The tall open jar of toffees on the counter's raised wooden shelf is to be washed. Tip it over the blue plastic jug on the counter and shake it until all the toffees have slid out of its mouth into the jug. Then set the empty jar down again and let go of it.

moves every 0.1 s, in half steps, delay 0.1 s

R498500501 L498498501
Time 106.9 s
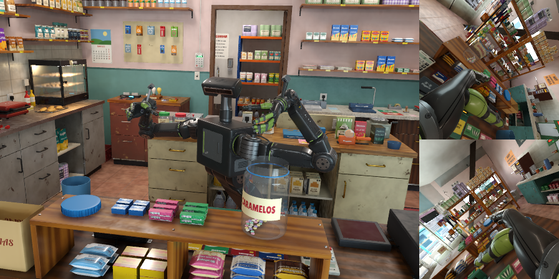C515 R430573636551517416417485447096t515488623i521606624m504606625r487607622l472604602e415619747 L541558566403513479476468591096t515512623i521394624m504394625r487393622l472396602e623607594

Lt500501499i500498499
Lt500508497i500491496m500495498r500498499
Lt499515492i500484491m500490494r500492495l499495497
Lt500520487i500479485m500481487r500485490l499489492
Lt500517487i500483488m500482486r500483488l498482484
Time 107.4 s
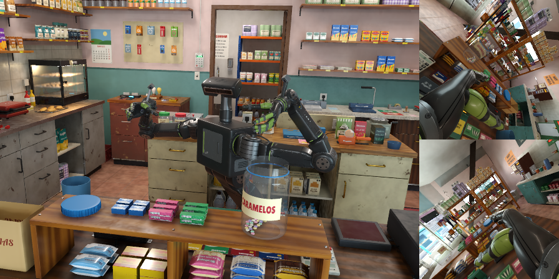C515 R430573636551517416417485447096t515488623i521606624m504606625r487607622l472604602e415619747 L541558566403513479476468591096t515519620i521388622m504389623r487390620l472395602e623607594

Lt500510491i500490490l499487488
Lt500505494i500495494m500493494r500492494
Li500498497m500497498r500494495l499496495
Lt500500499
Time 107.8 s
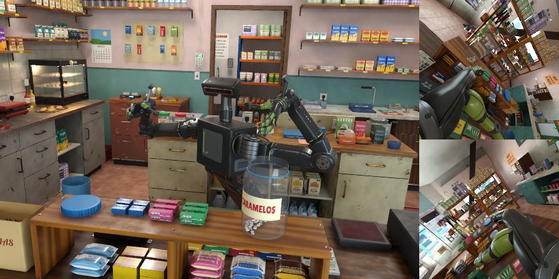C515 R430573636551517416417485447096t515488623i521606624m504606625r487607622l472604602e415619747 L541558566403513479476468591096t515536607i521371608m504371609r487373608l470378587e623607594

L504502485497500499500
L513508461495498498500
L522514437495496498500
L527518419492496497500
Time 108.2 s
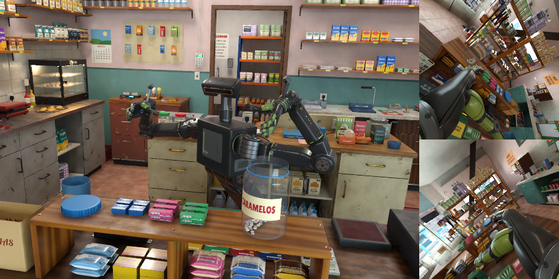C515 R430573636551517416417485447096t515488623i521606624m504606625r487607622l472604602e415619747 L542559562403513478475470592096t515536606i521370607m504370608r487369604l469376585e623610594

L528520408490496498500
L532522402489494496500
L531522400489494496500
L531522400489494496500
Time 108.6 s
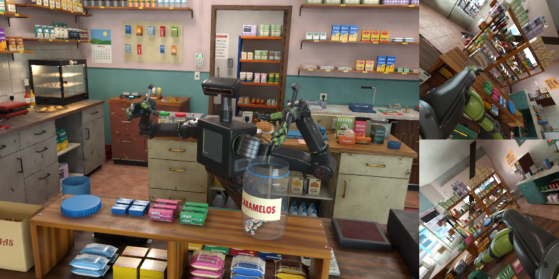C515 R430573636551517416417485447096t515488623i521606624m504606625r487607622l472604602e415619747 L549564542404514475472476593096t515536606i521370607m504370608r487369604l469376585e624617596

L530522398489494496500
L530524398488494497500
L526524398488494497500
L526526398490492498500e486506474
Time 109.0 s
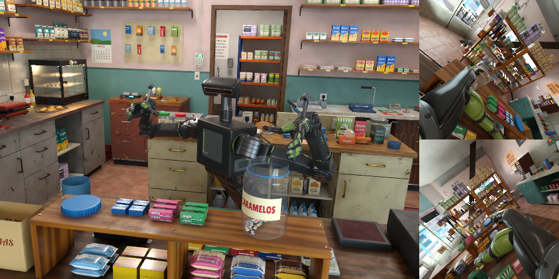C515 R430573636551517416417485447096t515488623i521606624m504606625r487607622l472604602e415619747 L556570519406515471469485594096t515536606i521370607m504370608r487369604l469376585e623620596

L522526400490492498500
L518526404488494497500
L511526414489494496500
L504524423492494497500
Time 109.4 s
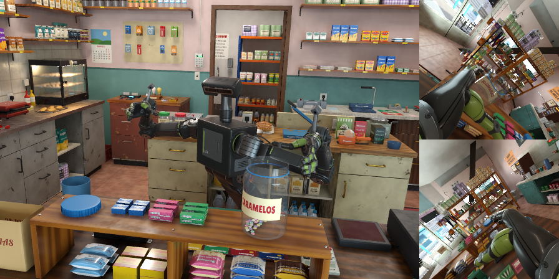C515 R430573636551517416417485447096t515488623i521606624m504606625r487607622l472604602e415619747 L561577497407514466465494593096t515536606i521370607m504370608r487369604l469376585e620620590

L494522439493496499500
L486520456496496500500
L485512476497496499500
L492504493497498499500
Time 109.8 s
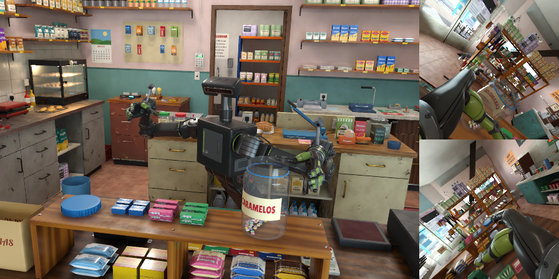C515 R430573636551517416417485447096t515488623i521606624m504606625r487607622l472604602e415619747 L561583483408514463462499593096t515536606i521370607m504370608r487369604l469376585e617618584

R499498503
hold
hold
hold
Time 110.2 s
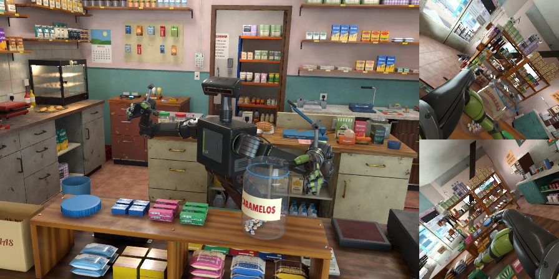C515 R430573636551517416417485447096t515488623i521606624m504606625r487607622l472604602e415619747 L560584482409514462462500592096t515536606i521370607m504370608r487369604l469376585e617618584

hold
L497494503
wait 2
L496500500
L484514494498500505500
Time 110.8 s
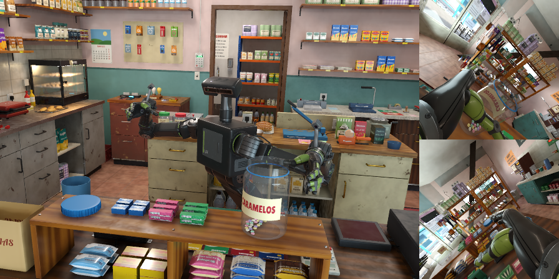C515 R430573636551517416417485447096t515488623i521606624m504606625r487607622l472604602e415619747 L560583482409514462462500592096t515536606i521370607m504370608r487369604l469376585e617618584

L474528488496500511500
L465534481495500513500
L457536478496500515500
L453528480495500513500e488504483
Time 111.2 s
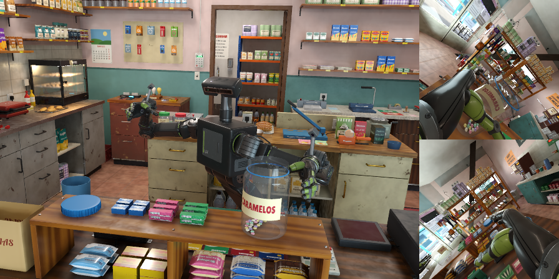C515 R430573636551517416417485447096t515488623i521606624m504606625r487607622l472604602e415619747 L555588479408507462462500592096t515536606i521370607m504370608r487369604l469376585e617619584

L459518482495500509500
L467508486
L474502492
hold
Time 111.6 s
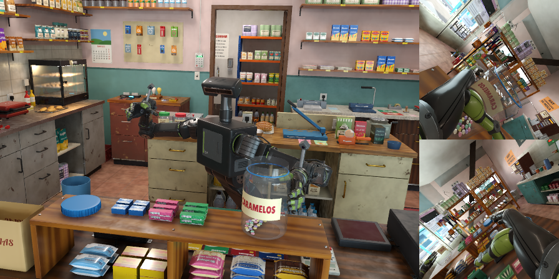C515 R430573636551517416417485447096t515488623i521606624m504606625r487607622l472604602e415619747 L546593475407500462462500593096t515536606i521370607m504370608r487369604l469376585e614619580

L496496502
hold
hold
Lt500496504i500505504m500505504r500505505l502505505
Lt500496505
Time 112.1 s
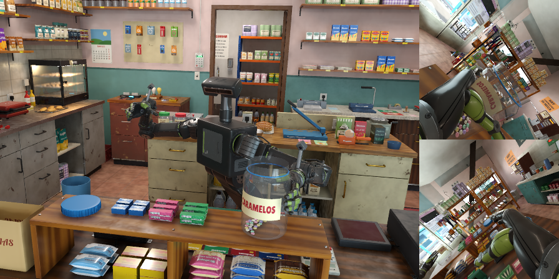C515 R430573636551517416417485447096t515488623i521606624m504606625r487607622l472604602e415619747 L544593475407500462462500593096t515536606i521370607m504370608r487369604l469376585e613618579

Li500505504m500505504r500506505l502505506
Lt500502498i500504504m500505504r500506505l500499499
Li500504503m500505504r500506504
Li500505504m500505504r500506504
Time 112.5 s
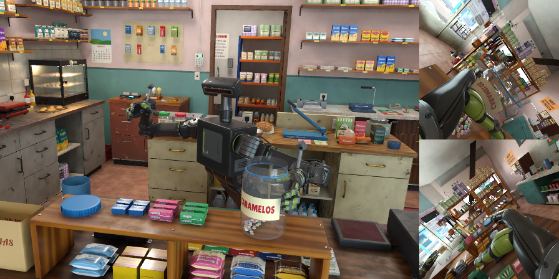C515 R430573636551517416417485447096t515488623i521606624m504606625r487607622l472604602e415619747 L544593475407500462462500593096t515533610i521376612m504376613r487376611l472382592e613618579

Li500505504m500505504r500506504
Lt500501499i500504503m500505503r500505503
Li500506504m500505504r500505503
Li500500499m500505504r500505503
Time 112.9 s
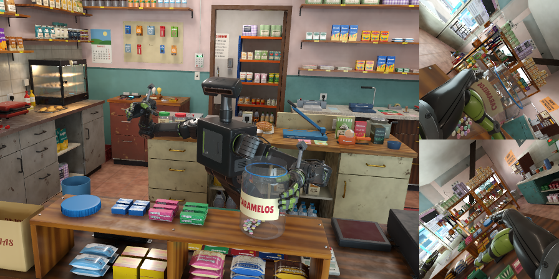C515 R430573636551517416417485447096t515488623i521606624m504606625r487607622l472604602e415619747 L544593474408500462462500592096t515536607i521382617m504382618r487383616l471381590e613618579

Lt500495504i500503501m500501500r500501500
Lt500483510i500510503m500504499r500502501l500501501
Lt501474515i500517506m500507500r500504501
Lt500481509i500513504r500503501
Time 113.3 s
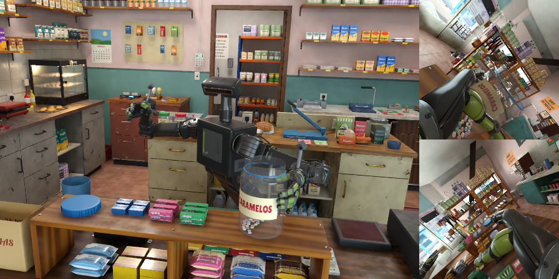C515 R430573636551517416417485447096t515488623i521606624m504606625r487607622l472604602e415619747 L544593475407500462462500593096t515532611i521386618m504385620r487386617l471381590e613618579

Lt500483507i499518506m500513504r500503501
Lt499483506i499519506m500513504
Li499519506
Lt499480506i499519505m500512503
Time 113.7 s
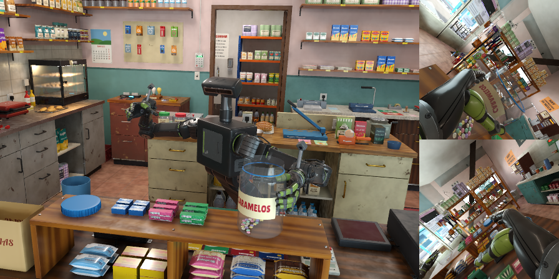C515 R430573636551517416417485447096t515488623i521606624m504606625r487607622l472604602e415619747 L544593474408500462462500592096t516523617i521391621m504390622r488389618l471381591e613618579

Lt499479506i499520505m500512503
Lt499478506i499521505m500513503
hold
Lt498477506i499522505m501514502r500501501l500501501
hold
Lt498475506i499524505r500502501
hold
L499494503t499474507i499525505m500516502r500503501
L497482503
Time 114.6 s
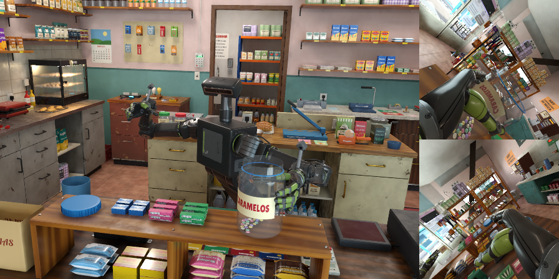C515 R430573636551517416417485447096t515488623i521606624m504606625r487607622l472604602e415619747 L544593475407500462462500593096t515522618i521392622m504391623r488390619l471382592e613618579

L497464503t499474507i499526505r500504501l500501501
L497448508
L495440513
L489444520
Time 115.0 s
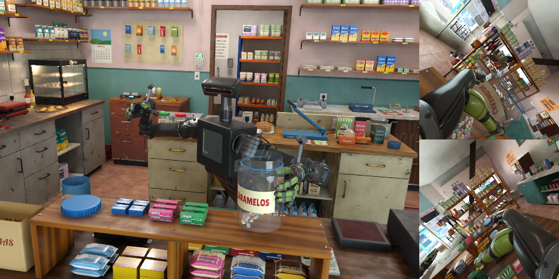C515 R430573636551517416417485447096t515488623i521606624m504606625r487607622l472604602e415619747 L544587475408500462462500592096t514523617i521393623m504392624r487392620l471383592e612617578

L490454522i499524505r500504502l501501501
L494472516
hold
Lr500506502l500502502
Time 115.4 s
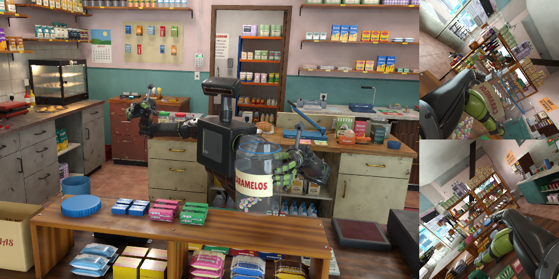C515 R430573636551517416417485447096t515488623i521606624m504606625r487607622l472604602e415619747 L542578478408500462462500592096t514523617i521393623m504392624r487392620l472384593e611616577

Lr500507502
hold
Lr501507502l500502501
L496496506r501512503l500502501
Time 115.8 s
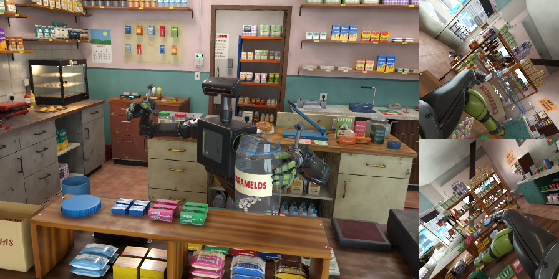C515 R430573636551517416417485447096t515488623i521606624m504606625r487607622l472604602e415619747 L542578478408500462462500592096t515523617i521393623m503392624r487393621l472386595e611616577

L477494517500498500500
L455492532500494500500l500503502e492508493
L434490543500494500500
L422488551501492502500l500503503
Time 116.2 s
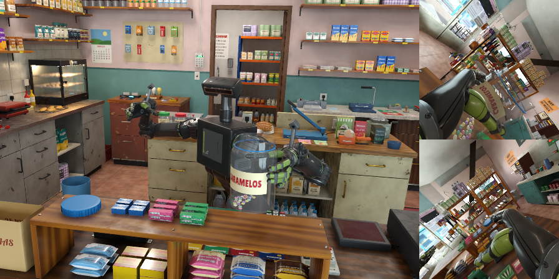C515 R430573636551517416417485447096t515488623i521606624m504606625r487607622l472604602e415619747 L538578481408500460460500592096t516523618i521393623m503392624r487393621l472388596e611617576

L414492557501492502500i500525505m501515502l500503503
L412490558498492501500
L410490559495492498500r501513503l500505503
L410490559491492495500
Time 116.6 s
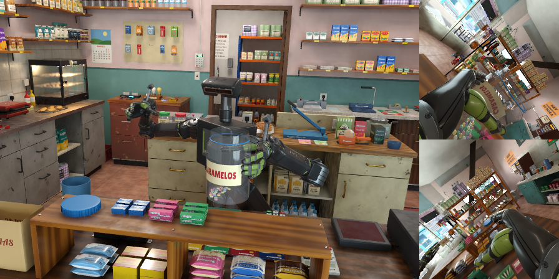C515 R430573636551517416417485447096t515488623i521606624m504606625r487607622l472604602e415619747 L520576492411500454454500589096t516523618i521392623m503392624r487393621l472392600e607615571

L410492559485494491500
L412492558479494488500
L411494561475496485500t496474506i499526505m502516502l500499499
L411494561474496481500
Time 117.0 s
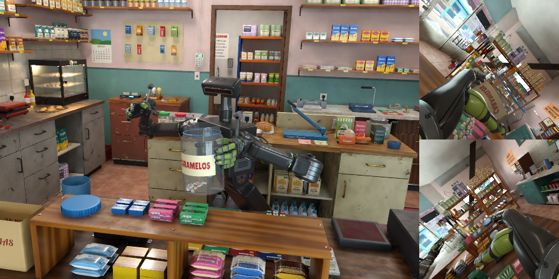C515 R430573636551517416417485447096t515488623i521606624m504606625r487607622l472604602e415619747 L500575505414500449450513585096t517523618i521392623m503392624r487393621l472396602e597608563

L410496559473494479500
L410496559473494479500e420462464
L410498559474496481500e416460470
L413496560474496481500t495474506i500527505
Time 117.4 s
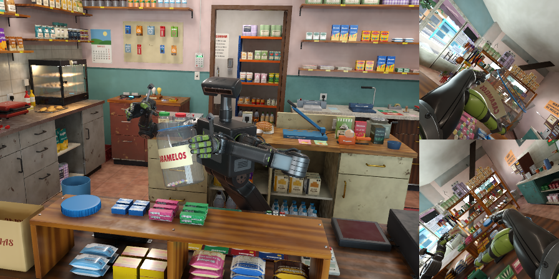C515 R430573636551517416417485447096t515488623i521606624m504606625r487607622l472604602e415619747 L480575517416502446450537579096t517523618i521392623m504392625r487393621l472395601e581600555

L413500560473496479500
L412504558473496479500
L412510558473494479500e398470494
L412514558475492479500
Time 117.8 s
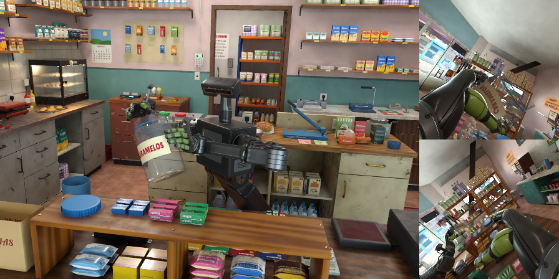C515 R429573636551517416417485447096t515488623i521606624m504606625r487607622l472604602e415619747 L461576530418503443455559567096t517523618i521392623m504392625r488393621l472395601e561593551

L414516557475492479500
L414524557476492476500e397486514
L416528556476492476500t494473506r501511503e398488523
L418530555476492476500e401492528
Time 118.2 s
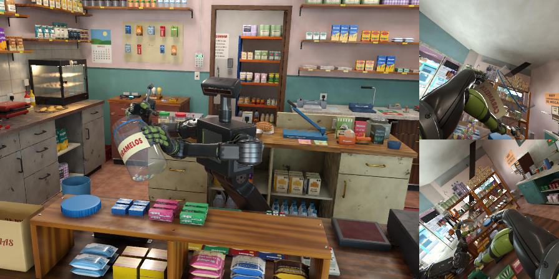C515 R429573636551517416417485447096t515488623i521606624m504606625r487607622l472604602e415619747 L442580542422504437463577551096t517522619i521392623m504392625r488393621l472395601e538589552

L419536555476490476500e401500534
L421538554476490476500e402504541
L420544552478488475500e406512545
L422544551479488474500e408512553
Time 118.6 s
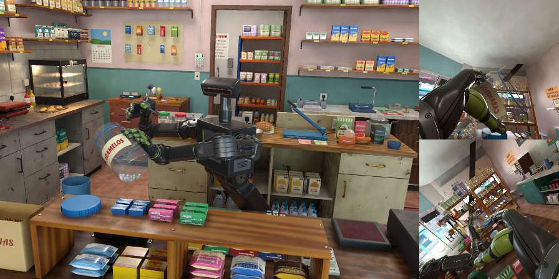C515 R429573636551517416417485447096t515488623i521606624m504606625r487607622l472604602e415619747 L423589554428506431475591533096t517522619i521392623m504392625r488393622l472395601e516588560

L428546549480488476500e416516556
L433542546481488478500e424528555
L441542540487488482500e438546546
L451536533492490488500e449558539
